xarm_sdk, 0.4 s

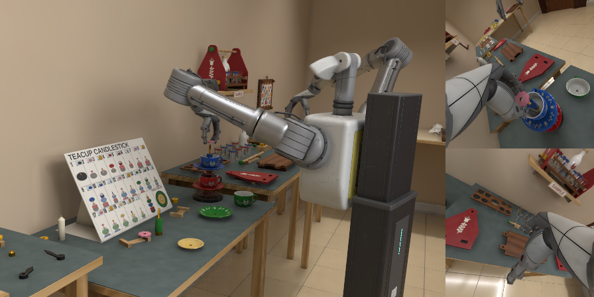R 503 -488 330, 0 0 -100, 100 0 0, 104, tips 9 -10 133, 25 112 135, 7 113 135, -11 113 131. L 643 -29 253, -1 1 -100, -5 100 1, 33, tips 14 -24 134, 26 -73 135, 7 -74 135, -11 -47 60. Base. Camera -584 1364 570, 63 -76 -19, -76 -64 5
right.set_servo_cartesian([503.0, -487.9, 330.0, -179.9, -0.1, 89.9])
right.set_gripper_position(850)
right.move_thumb(8.8, -10.0, 133.1)
right.move_index(24.9, 112.3, 134.9)
right.move_middle(6.5, 112.7, 135.3)
right.move_ring(-11.4, 113.1, 131.3)
left.set_servo_cartesian([642.5, -28.7, 252.6, 179.3, -0.4, -177.2])
left.set_gripper_position(272)
left.move_thumb(14.2, -24.1, 134.0)
left.move_index(25.8, -72.8, 135.3)
left.move_middle(7.2, -74.1, 135.0)
left.move_ring(-10.9, -47.0, 60.1)
base.move(0.0, 0.0, 0.0)

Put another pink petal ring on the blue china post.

right.set_servo_cartesian([502.4, -486.9, 330.7, -179.9, -0.2, 90.0])
left.set_servo_cartesian([643.8, -32.4, 249.9, 179.6, 0.3, -177.5])
left.set_gripper_position(153)
left.move_thumb(15.2, -42.0, 130.0)
left.move_index(24.6, -65.7, 134.1)
left.move_middle(6.2, -65.7, 132.2)
left.move_ring(-10.9, -46.4, 60.5)
base.move(0.0, 0.1, 0.0)
